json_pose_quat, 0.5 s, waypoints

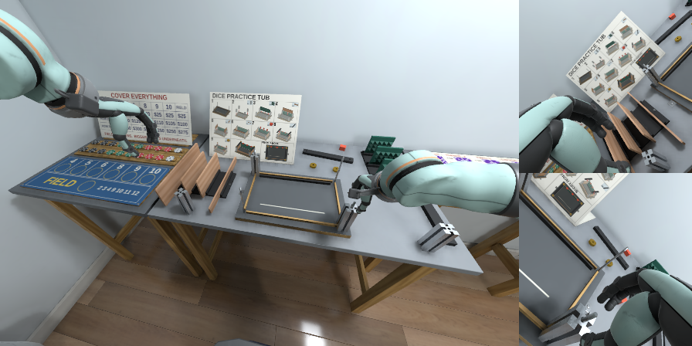R 503 -169 143, -1 1 -100, 100 -4 -1, 39, tips 13 14 104, 20 65 105, 5 65 105. L 427 329 323, 0 0 -100, -100 1 0, 40, tips 13 -13 104, 20 -66 105, 5 -65 105. Base. Camera 169 19 517, 72 17 -67, 20 -98 -3
{"right": {"position": [0.503, -0.169, 0.143], "rotation": [0.006, -0.720, -0.694, 0.003], "gripper": 0.039, "thumb": [0.013, 0.014, 0.104], "index": [0.020, 0.065, 0.105], "middle": [0.005, 0.065, 0.105]}, "left": {"position": [0.427, 0.329, 0.323], "rotation": [0.000, 0.704, -0.710, 0.001], "gripper": 0.040, "thumb": [0.013, -0.013, 0.104], "index": [0.020, -0.066, 0.105], "middle": [0.005, -0.065, 0.105]}, "base": [0.000, 0.000, 0.000]}

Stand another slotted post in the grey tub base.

{"right": {"position": [0.499, -0.251, 0.173], "rotation": [0.003, -0.718, -0.696, 0.005], "gripper": 0.044, "thumb": [0.013, 0.011, 0.104], "index": [0.020, 0.067, 0.105], "middle": [0.005, 0.067, 0.105]}, "left": {"position": [0.427, 0.328, 0.323]}}
